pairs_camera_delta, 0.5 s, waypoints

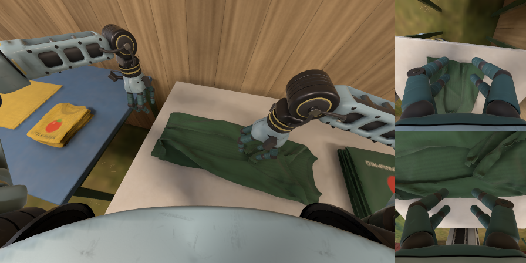R 174 53 422, -13 54 83, 91 39 -11, 40, tips 19 -28 131, 19 28 131, -19 28 131, -19 -28 131. L -208 -107 527, 0 60 80, 18 -78 59, 40, tips 18 28 131, 19 -28 131, -19 -28 131, -19 28 131. Base. Head 0 58. Camera 538, 0 -53 -85

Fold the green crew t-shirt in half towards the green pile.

R: position x=-127 y=-7 z=+24 rotation rx=+0.6 ry=+1.5 rz=-4.6 grip=+1 thumb thumb_x=+0 thumb_y=-1 thumb_z=+0 index index_x=+0 index_y=+0 index_z=+0 middle middle_x=+0 middle_y=+0 middle_z=+0 ring ring_x=+0 ring_y=+1 ring_z=+0 | L: position x=+27 y=-13 z=+22 rotation rx=+1.6 ry=+18.6 rz=+26.4 grip=-1 thumb thumb_x=+0 thumb_y=+0 thumb_z=+0 index index_x=+0 index_y=+0 index_z=+1 middle middle_x=+0 middle_y=+0 middle_z=+0 ring ring_x=+0 ring_y=+0 ring_z=+0 | base forward=+0 left=+0 turn_left=+0.0 | head pan=+0.0 tilt=-0.1
